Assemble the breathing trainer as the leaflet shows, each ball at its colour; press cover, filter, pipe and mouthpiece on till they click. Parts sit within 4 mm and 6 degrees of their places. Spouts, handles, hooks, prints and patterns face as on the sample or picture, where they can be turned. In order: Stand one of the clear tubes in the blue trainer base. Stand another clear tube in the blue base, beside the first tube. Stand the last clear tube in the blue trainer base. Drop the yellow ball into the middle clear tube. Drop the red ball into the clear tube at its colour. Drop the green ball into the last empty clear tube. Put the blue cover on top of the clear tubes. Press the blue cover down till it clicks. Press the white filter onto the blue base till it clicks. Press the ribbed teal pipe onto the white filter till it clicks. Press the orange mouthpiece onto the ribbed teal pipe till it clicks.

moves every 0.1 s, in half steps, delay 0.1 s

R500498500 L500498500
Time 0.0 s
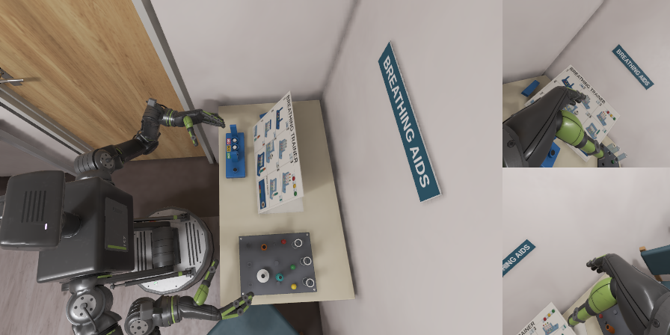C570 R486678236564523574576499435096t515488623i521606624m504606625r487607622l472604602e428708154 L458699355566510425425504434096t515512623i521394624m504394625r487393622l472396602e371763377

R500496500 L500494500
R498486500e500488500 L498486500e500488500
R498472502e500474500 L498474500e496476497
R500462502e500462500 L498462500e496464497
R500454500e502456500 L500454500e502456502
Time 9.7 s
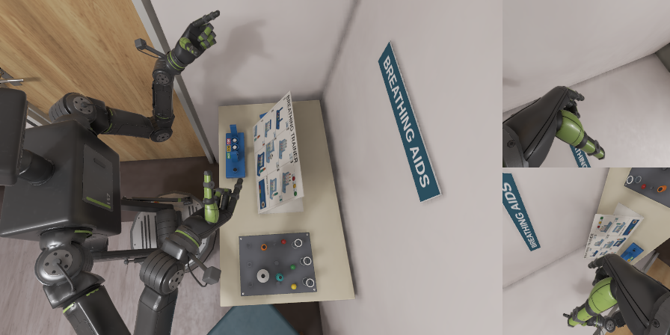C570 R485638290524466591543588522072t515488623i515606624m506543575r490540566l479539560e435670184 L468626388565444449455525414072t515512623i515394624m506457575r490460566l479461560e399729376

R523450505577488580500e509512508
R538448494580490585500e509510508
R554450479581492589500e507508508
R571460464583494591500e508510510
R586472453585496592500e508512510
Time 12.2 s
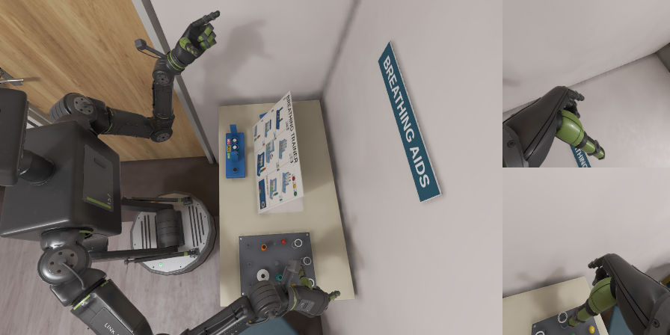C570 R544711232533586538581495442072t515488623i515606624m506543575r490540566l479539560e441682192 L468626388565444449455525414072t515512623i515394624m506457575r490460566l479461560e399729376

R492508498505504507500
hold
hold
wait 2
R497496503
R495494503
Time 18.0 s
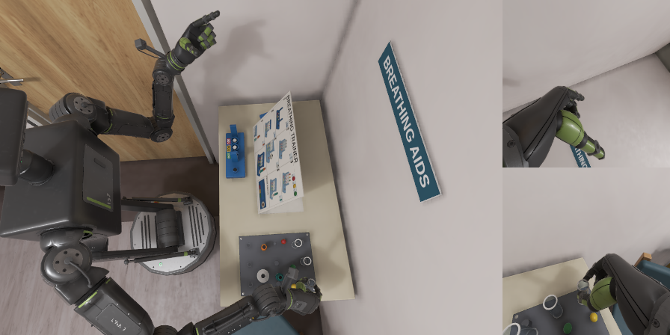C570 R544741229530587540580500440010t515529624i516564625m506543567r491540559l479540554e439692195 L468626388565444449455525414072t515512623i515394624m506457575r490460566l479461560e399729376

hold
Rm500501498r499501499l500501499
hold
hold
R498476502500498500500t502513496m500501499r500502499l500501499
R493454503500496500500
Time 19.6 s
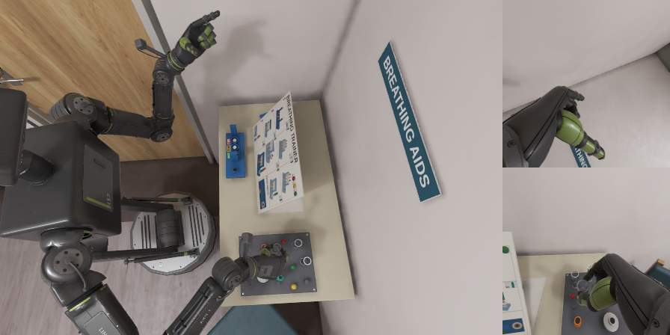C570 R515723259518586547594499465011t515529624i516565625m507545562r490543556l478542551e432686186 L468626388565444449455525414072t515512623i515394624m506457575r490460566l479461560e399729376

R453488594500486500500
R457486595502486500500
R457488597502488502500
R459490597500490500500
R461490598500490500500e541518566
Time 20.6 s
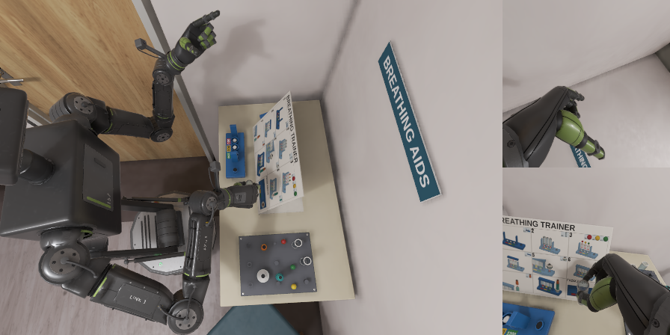C570 R493718313507586550599500486011t516529624i516565625m506545562r490543556l478542551e451696217 L468626388565444449455525414072t515512623i515394624m506457575r490460566l479461560e399729376

R465488597500486498500e521502584
R465488597500486498500e516500585
R465488597500486500500e512498586
R465488597500486500500e508494588
R465488597502488500500e504490587
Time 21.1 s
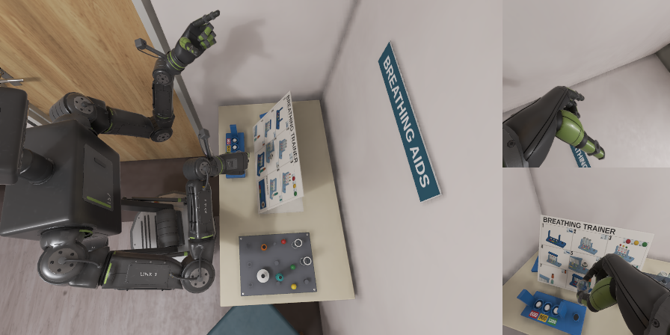C570 R484716340501586551600500499011t516529624i516565625m506545562r490543556l478542551e457697240 L468626389565444449455525414072t515512623i515394624m506457575r490460566l479461560e399729376

R465492595502488500500e498490584
R465502595502484498500e491496580
R469516589502484498500e486500573
R475540570500484500500
R483558550500484500500
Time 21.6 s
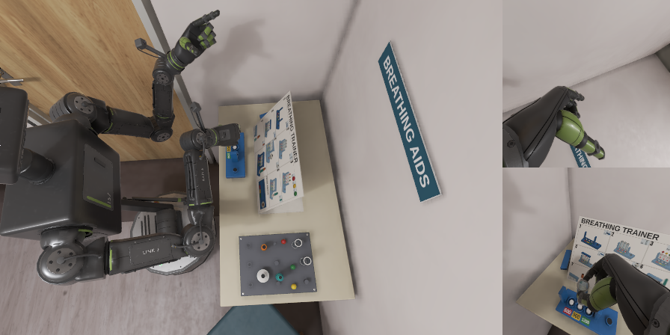C570 R475718367494586551599499513011t516529624i516565625m507545562r490543556l478542551e456695263 L468626389565444449455525414072t515512623i515394624m506457575r490460566l479461560e399729376

R490568527502486498500
R496564509502490498500
R498548500
R498530498
R498520498e498504498
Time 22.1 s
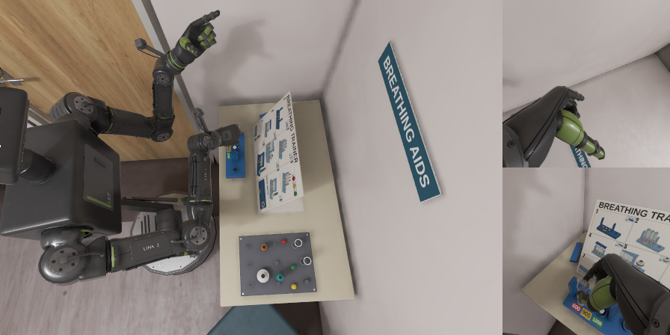C570 R473734373489586550597499522011t516529624i516565625m506545562r490543556l478542551e451702267 L468626389565444449455525414072t515512623i515394624m506457575r490460566l479461560e399729376

R498518498
hold
R498502498
R498498498
hold
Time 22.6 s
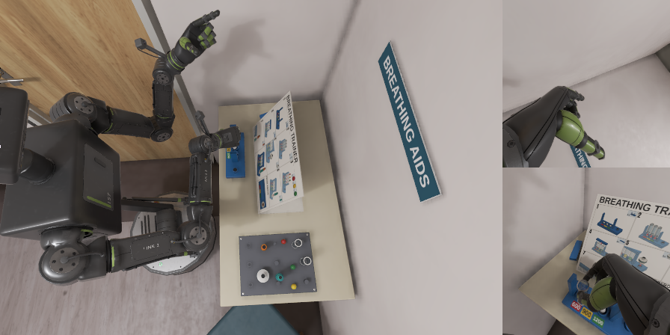C570 R473737373489586550598499522011t516529624i516565625m507545562r490543556l478542551e451703266 L468626389565444449455525414072t515512623i515394624m506457575r490460566l479461560e399729376

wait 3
R499498494
hold
R499498496
hold
hold
R503500503
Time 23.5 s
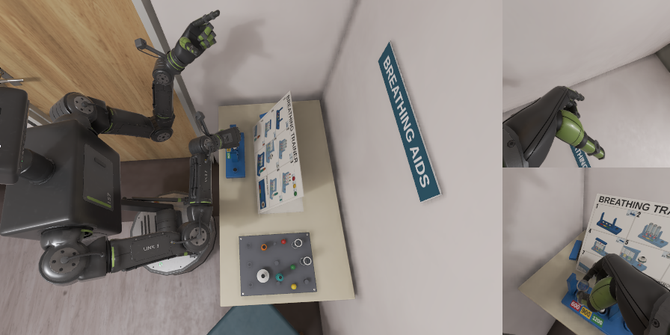C570 R473737372489586550598499522011t516529624i516565625m507545562r490543556l478542551e451703266 L468626389565444449455525414072t515512623i515394624m506457575r490460566l479461560e399729376

R509502508502500498500t500513497
R512502511e500492510
R510502510502500498500e504486509
R505504505e505488505
R500510500e504492501
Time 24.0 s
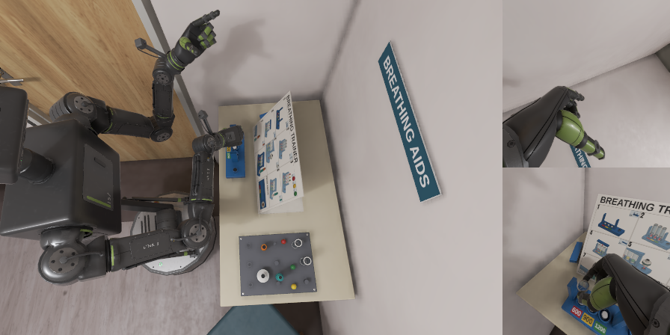C570 R476739375490585551597498522011t515529624i516565625m507545562r490543556l478542551e451702268 L468626389565444449455525414072t515512623i515394624m506457575r490460566l479461560e399729376

R498510498e504492501
R497508497e504492501
R497508495e506490501
Re506490501
hold
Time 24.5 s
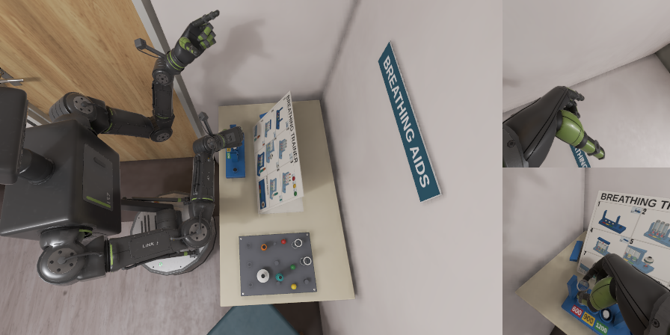C570 R476741375491585552597497522011t515529624i516564625m506545562r490543556l478542551e452699268 L468626389565444449455525414072t515512623i515394624m506457575r490460566l479461560e399729376

hold
hold
R498508498t501516495i502486496
R500516498t501519494i502483495
R498520498t501519494
R498522498i503482494
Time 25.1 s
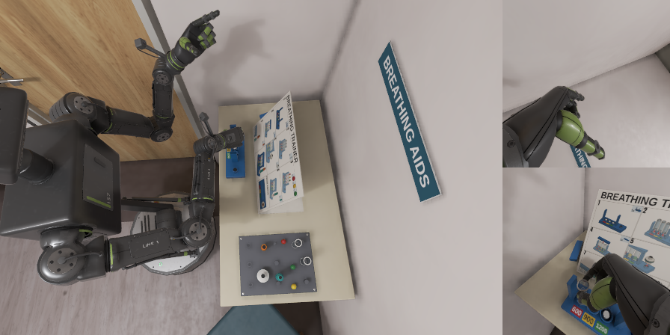C570 R476742375491585552597497522010t515530624i515565625m507545562r490543556l478542551e452699268 L468626389565444449455525414072t515512623i515394624m506457575r490460566l479461560e399729376

R499516496
R497514495
hold
R498514498
hold
hold
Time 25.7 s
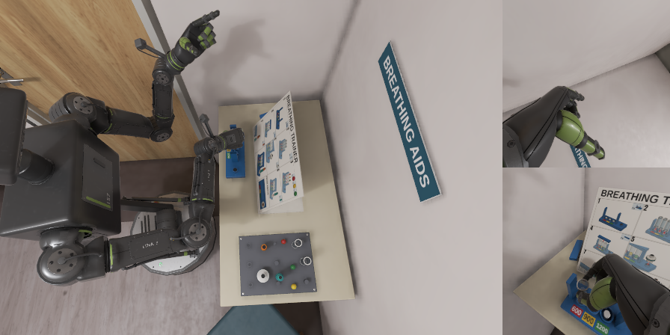C570 R476743375491585552597497522010t517530624i516564625m507545562r490543556l478542551e452700268 L468626389565444449455525414072t515512623i515394624m506457575r490460566l479461560e399729376

R498510498t499514496i501487496
R498504498t499505499i500495499
R498502500t500499500i500501500
R498496500t500497500i500503500
R497476497t500495500i500505500
R497456493t499490500i500511500m500499505r500498503l501498503e513476497
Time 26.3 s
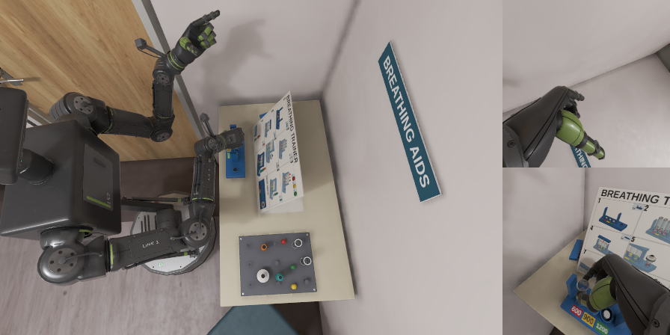C570 R476743375490585552597498522013t517527624i516566625m507545562r490543556l478542551e452700268 L468626389565444449455525414072t515512623i515394624m506457575r490460566l479461560e399729376

R503446478500504500500i500508500m500498507r500497504l501497504e517474485
R509450457500510500500t499495500i499504500m500498507r500500505l500499503e518480471
R521468429500512500500m500500506r500499503l500499502e518490445
R530486406500512500500m500500505r500500502l500500502e516498424
R534498397500512502500r500500502e510504414
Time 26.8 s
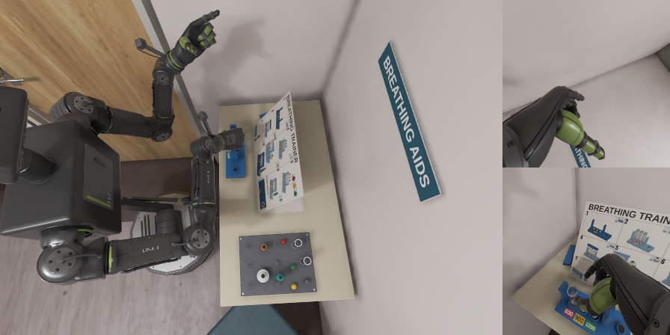C570 R479732366494585552599497516026t516518624i515575625m507543571r490541561l478540555e457695260 L468626389565444449455525414072t515512623i515394624m506457575r490460566l479461560e399729376

R532500397500514502500r500500502l500500502e504504413
R532500398500514500500r500500502e500498414
R532502398498512500500r500500502l500500502
R532502397498512502500r500500502
R534502397500514502500
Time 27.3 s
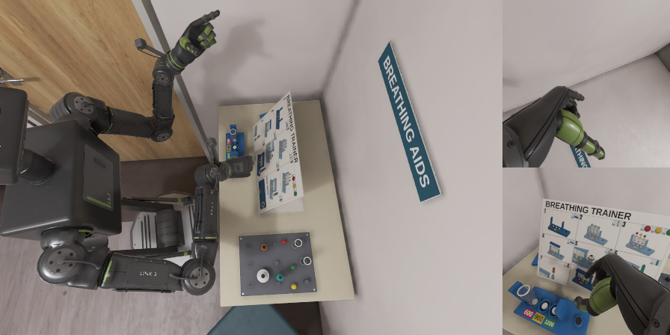C570 R489732338500585552600498503026t515518624i515575625m507543574r490541564l478540558e457695236 L468626389565444449455525414072t515512623i515394624m506457575r490460566l479461560e399729376

R534502399500514500500r500499501l501500501e483488419
R534502399500512500500e480482420
R534502399500510500500e476482423
R534502399500510500500l500499501e471482426
R538500400500510500500e470480432
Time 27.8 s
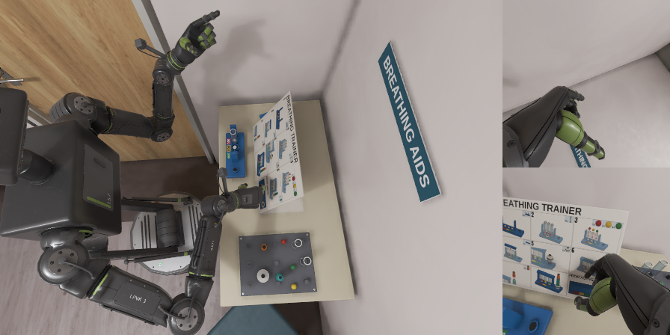C570 R498733310506586551600499491026t515518624i515575625m507543574r490540566l479540559e452692213 L468626388565444449455525414072t515512623i515394624m506457575r490460566l479461560e399729376

R539500402500510500500e468480438
R539502402500510500500e469478444
R541500403498512500500
R545500405498514502500
R548500408500514502500
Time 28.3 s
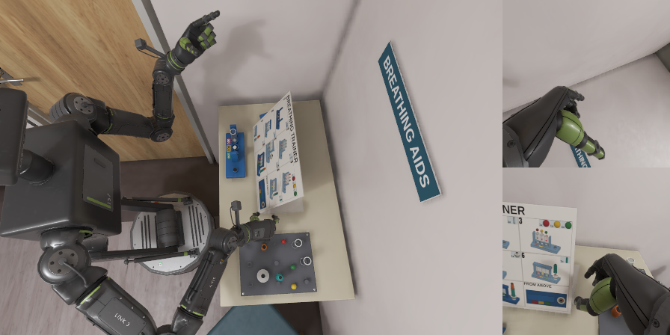C570 R510734282511586550598499481026t515518624i515575625m507543574r490540566l478539560e443686196 L468626388565444449455525414072t515512623i515394624m506457575r490460566l479461560e399729376

R552502409500516500500
R560500413500518500500
R568500423500520500500e506490501
R578500433498522500500e517490514
R584502444498518500500
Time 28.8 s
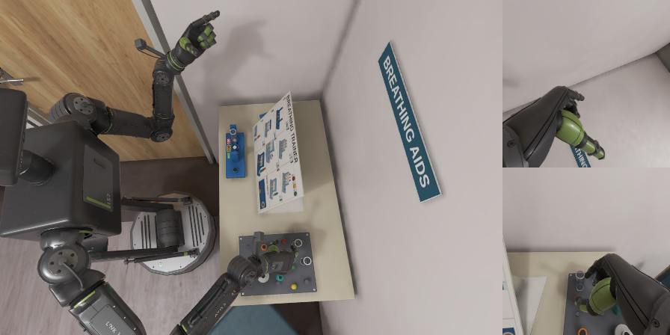C570 R526735257517586548594500466026t515518624i515575625m507543574r490540566l478539560e439683190 L468626388565444449455525414072t515512623i515394624m506457575r490460566l479461560e399729376

R580508452500514500500
R552522468500510500500
R524530485498508500500
R505520497
R500504502
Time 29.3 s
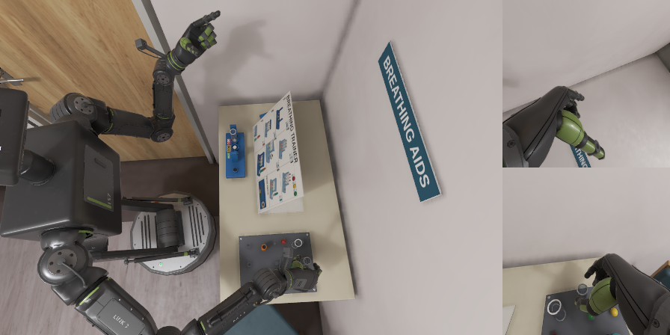C570 R543740246522587545589501455026t515518624i515575625m507543574r490540566l478539560e445684197 L469626388565444449455525414072t515512623i515394624m506457575r490460566l479461560e399729376

hold
hold
R498498502
hold
hold
hold
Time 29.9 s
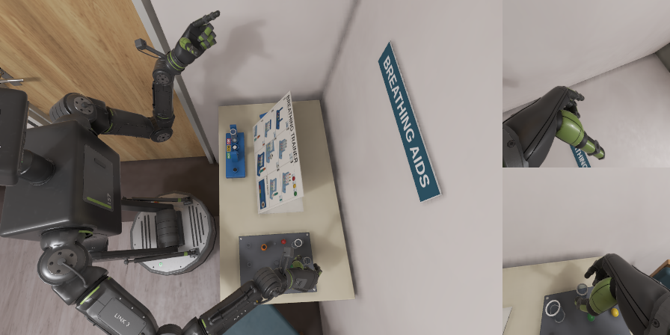C570 R543741246523587544589500454026t515518624i515575625m507543574r490540566l478539560e445685198 L468626388565444449455525414072t515512623i515394624m506457575r490460566l479461560e399729376

R495496503
R497496505
hold
hold
hold
R498510502t499502500i500499500
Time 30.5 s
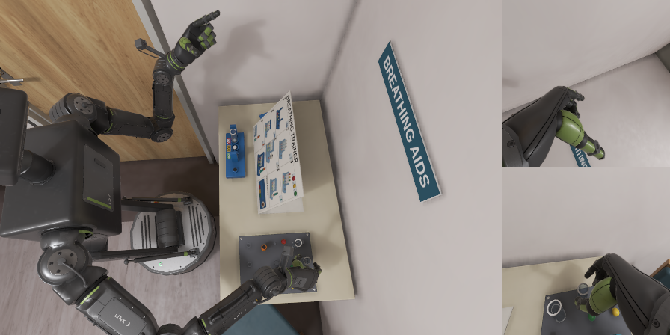C570 R543741246523587544589500454026t515518624i515575625m507543574r490540566l478539560e445685198 L468626388565444449455525414072t515512623i515394624m506457575r490460566l479461560e399729376

R500524502t500509499i501493499m500500499r500501499l501501498
R500528502t500503500i500497500m500501500r500501500l501500500
R498522500t501510499i501491499m500500498r500500498l500500498
R498512502t500497501i500502501m500500501r500500501l500500501
R498500502
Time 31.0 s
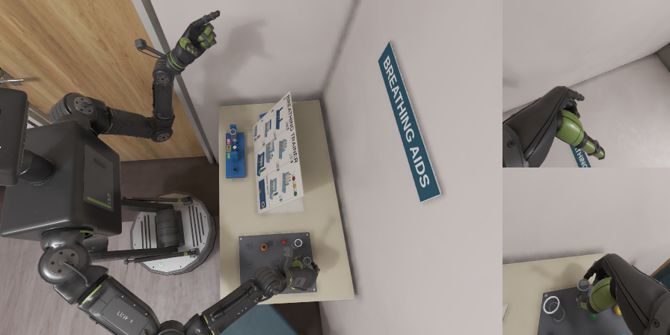C570 R543747246522587544589500454017t515524624i516570625m507544573r490540565l479539559e445688199 L468626388565444449455525414072t515512623i515394624m506457575r490460566l479461560e399729376

hold
hold
Rt500506500i500495500
hold
Rt500507500i500495500
Rt500506500i500495500
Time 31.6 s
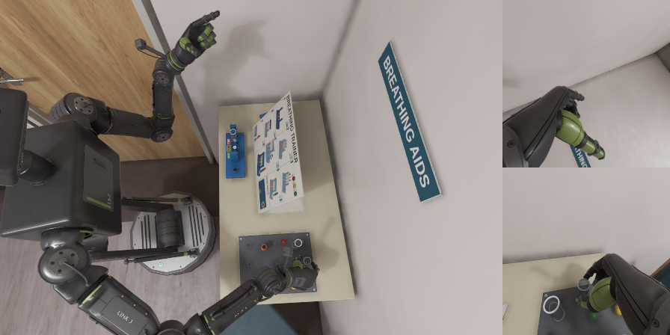C570 R543747246523587544589500454016t515525625i516569626m507543574r490540566l479539560e445688199 L468626388565444449455525414072t515512623i515394624m506457575r490460566l479461560e399729376

Rt500505500i500495500
Rt500503499i500497499
Rt500508497i500492497m500500498r500500498l500500498
Rt501513496i502487496m500500497r500500497
R498496502t501514495i502487496m500500497l501500497
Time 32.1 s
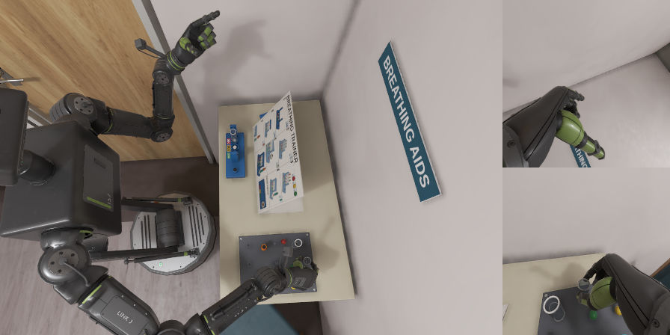C570 R543747246523587544589500454011t515529625i515566625m507543574r490540566l479539559e445688199 L468626388565444449455525414072t515512623i515394624m506457575r490460566l479461560e399729376

R498482502t501514496i502487496m500500497r500500497
R498468502m500500497r500500497l501501497
R498464502m500500497r500500497
R496470501m500500497r500500497l500500498
R496480499m500500497r500500497l500500498
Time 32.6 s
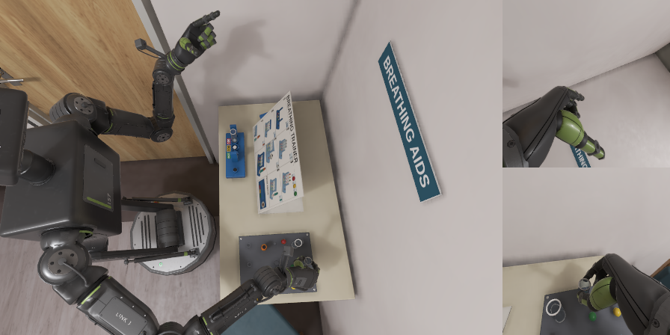C570 R543742246523587544589500454010t515530624i515565625m507544569r490540561l479540555e445686198 L468626388565444449455525414072t515512623i515394624m506457575r490460566l479461560e399729376

hold
Rm500500497r500501498l500501498
hold
hold
R498476502500498500500m500501498r499501499l500501499
R495450503500496500500
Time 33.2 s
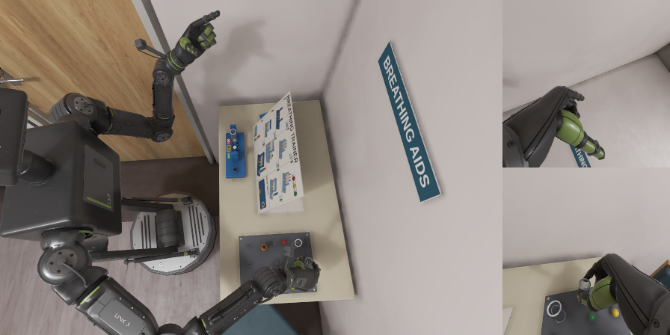C570 R543740246523587544589500454010t515530624i515565625m507544564r491541557l479541552e445685198 L468626388565444449455525414072t515512623i515394624m506457575r490460566l479461560e399729376

R482426508500488498500e496464481
R464416517500480498500r500501499
R440428530500478500500
R421452544500478500500
R414474557500474500500
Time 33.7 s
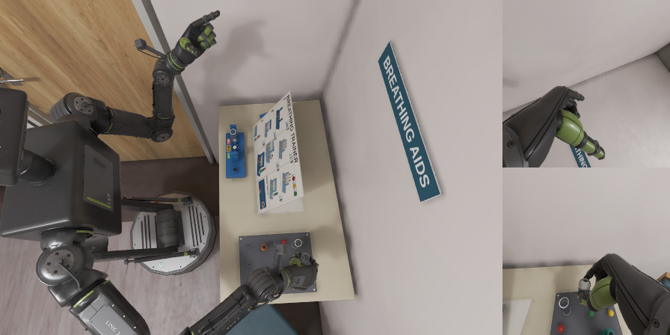C570 R536723250517586547594500466010t515530624i515565625m507545562r490542556l478542551e442677191 L468626388565444449455525414072t515512623i515394624m506457575r490460566l479461560e399729376

R418490568500470500500
R426494580500472500500
R436494589500476500500e514502513
R443494594500478500500e525502526
R446494597500480500500
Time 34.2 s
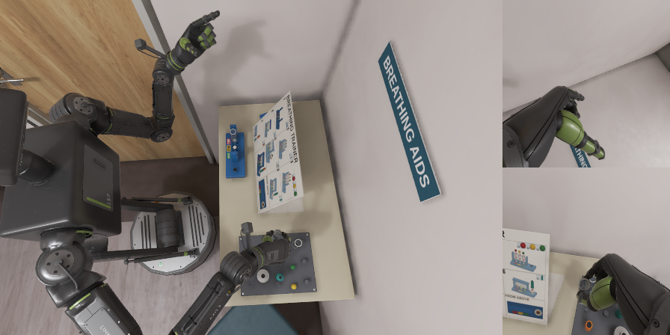C570 R515719270506586550599500489010t515530624i515565625m507545562r490542556l478542551e439677189 L468626388565444449455525414072t515512623i515394624m506457575r490460566l479461560e399729376

R448492597500482502500
R450492598500484502500
R454492599500486500500
R456494599500486500500e540510562
R458494601500486500500e541506568
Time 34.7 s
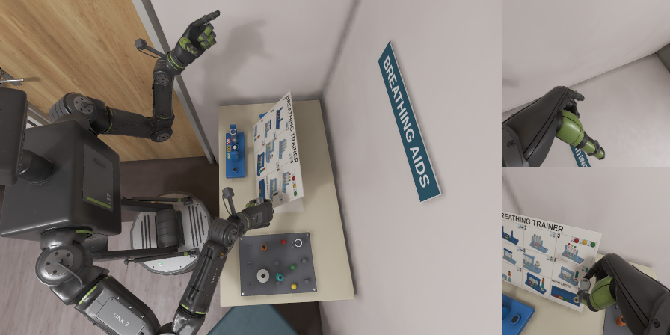C570 R502718297497587550600500506010t515530624i515565625m507545562r490542556l478542551e449680201 L468626388565444449455525414072t515512623i515394624m506457575r490460566l479461560e399729376

R460492602500488500500e538506572
R460492600500486500500e533508575
R460492600500482498500e529506582
R460494600500482498500e525504583
R460492600500482500500e521502584
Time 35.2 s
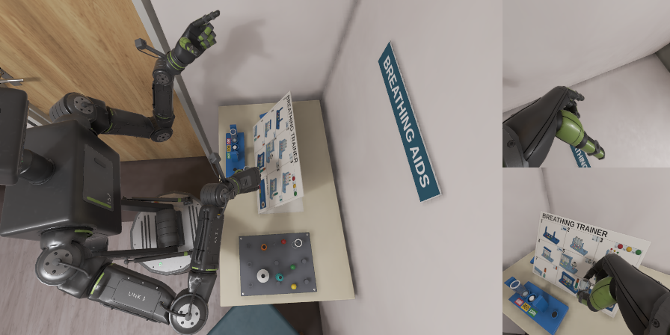C570 R492717325490587549598500520010t515530624i515565625m507545562r490542556l478542551e459682221 L468626388565444449455525414072t515512623i515394624m506457575r490460566l479461560e399729376

R462492600500482500500e516500587
R462494600502482500500e511498590
R461504598502482500500
R464518592500480498500
R471540576500480498500
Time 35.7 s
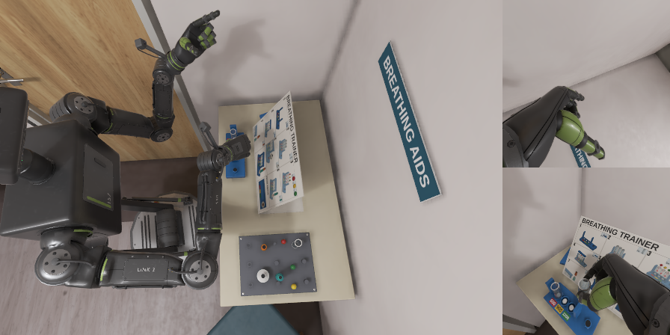C570 R481716354481586547593500537010t515530624i515565625m507545562r490542556l478542551e462682245 L468626389565444449455525414072t515512623i515394624m506457575r490460566l479461560e399729376

R480558555502480498500
R489568530502482498500e488528526
R495566513502486500500
R498550502502492500500
R498532498
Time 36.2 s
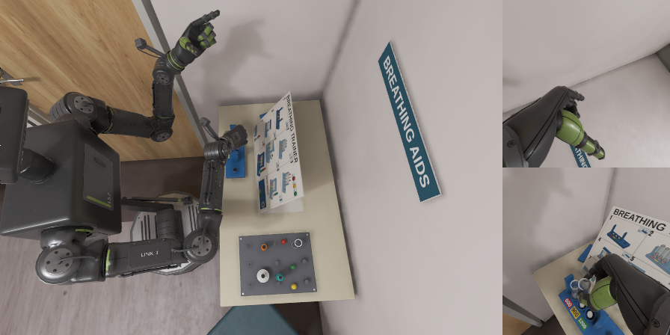C570 R476732368473586543585500553010t515530624i515565625m507545562r490542556l478542551e459689257 L468626389565444449455525414072t515512623i515394624m506457575r490460566l479461560e399729376

R498522498
R498518498
R500510498
hold
hold
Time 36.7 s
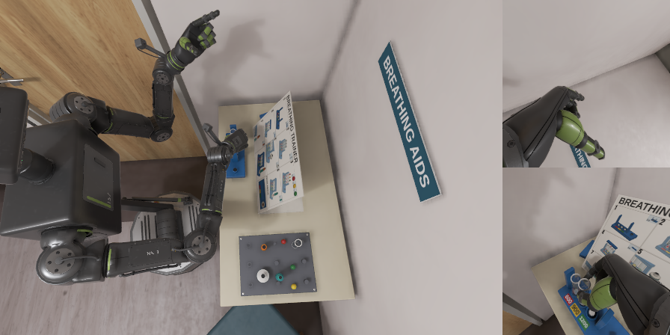C570 R476739368473586543584500554010t515530624i515565625m507545562r490542556l478542551e458692258 L468626389565444449455525414072t515512623i515394624m506457575r490460566l479461560e399729376

hold
hold
hold
R499498494
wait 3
R497504493
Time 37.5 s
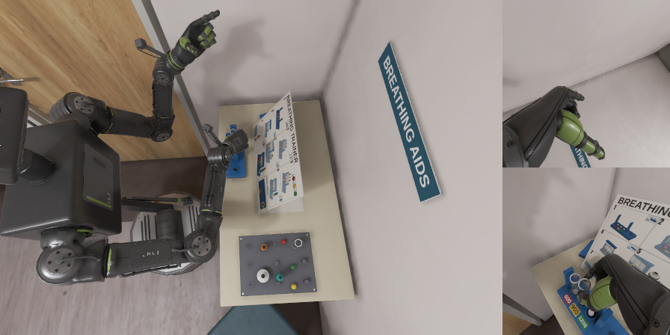C570 R476739367473586543584500554010t515530624i515565625m507545562r490542556l478542551e458693257 L468626389565444449455525414072t515512623i515394624m506457575r490460566l479461560e399729376

R498508491502500500500
R499510494
R499508496
R498510498
R498508500
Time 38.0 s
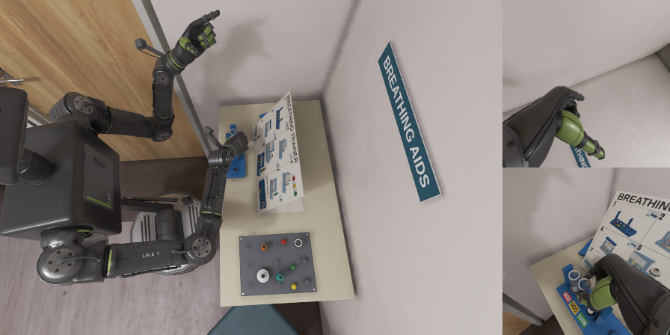C570 R476742366473586543584499554010t515530624i515565625m507545562r490542556l478542551e457694256 L468626389565444449455525414072t515512623i515394624m506457575r490460566l479461560e399729376

R498506498t499513496i502487496
hold
hold
hold
R498508498t500518495i502483495
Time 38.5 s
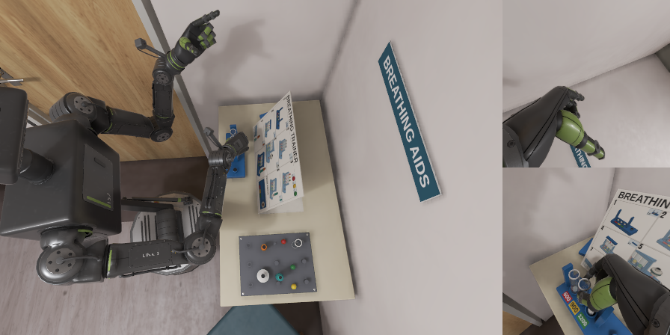C570 R476743366473586544584499554010t515530624i516565625m507545562r490542556l478542551e457695256 L468626389565444449455525414072t515512623i515394624m506457575r490460566l479461560e399729376

R496516499t501519494i503482494
R497520497
R499520496500500500500i503481494
R499516496
hold
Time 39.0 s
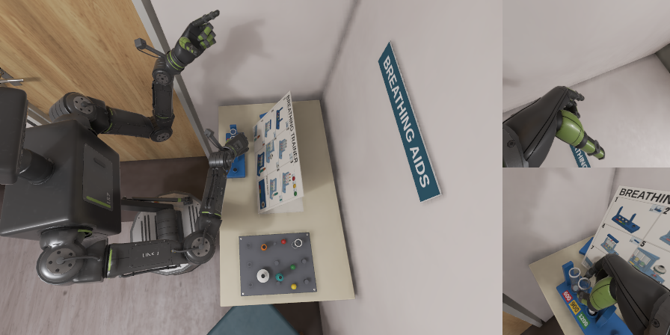C570 R476745367473585544584499554009t516531624i516565625m507545562r490542556l478542551e456696257 L468626389565444449455525414072t515512623i515394624m506457575r490460566l479461560e399729376

hold
hold
R499508496t500509498i501490498
R499504496t500501500i500500501
R499500496t500498500i500502500
R498494498t500496500i500504500e503492497
